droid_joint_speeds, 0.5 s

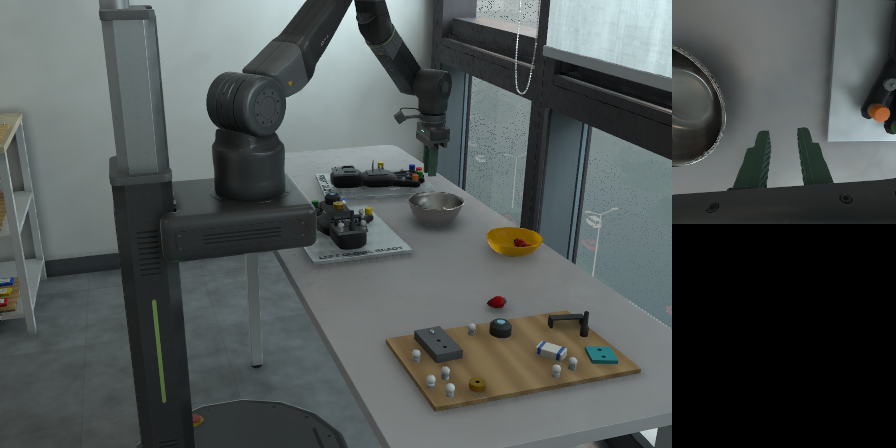R joints -34 62 70 0 47 37, 585 282 95, 0 1 -100, 6 100 1, 25. Torso joints 525. Base. Camera -165 -1411 637, 26 90 -35, 96 -28 0

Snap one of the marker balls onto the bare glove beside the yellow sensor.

[0.42, -0.21, 0.52, -0.01, -0.31, -0.62, 0.78, 0.000, 0.000, 0.000, 0.000]
